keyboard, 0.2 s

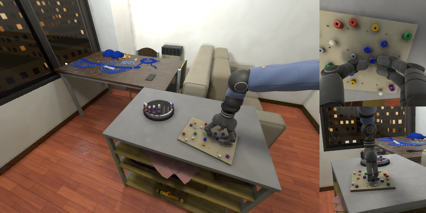R 317 598 474, 1 100 1, 87 0 -49, 18, tips 0 -21 159, 15 20 160, -15 20 160. Base. Camera 623, 0 61 79, 100 0 0

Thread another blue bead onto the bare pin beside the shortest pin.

> f2 s1
